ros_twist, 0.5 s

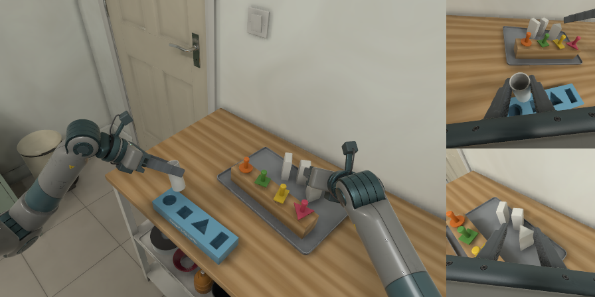R 766 -289 136, 73 28 -62, 24 -96 -15, 57. L 617 89 142, 53 -55 -64, -48 -82 31, 38. Camera 131 -259 719, 70 29 -65, 39 -92 1

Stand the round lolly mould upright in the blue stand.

right_twist: {linear: {x: 0.008, y: -0.011, z: -0.018}, angular: {x: -0.14, y: -0.05, z: 0.07}}
right_gripper: {position: 0.057}
left_twist: {linear: {x: -0.033, y: 0.013, z: -0.043}, angular: {x: 0.34, y: -0.24, z: -0.25}}
left_gripper: {position: 0.029}
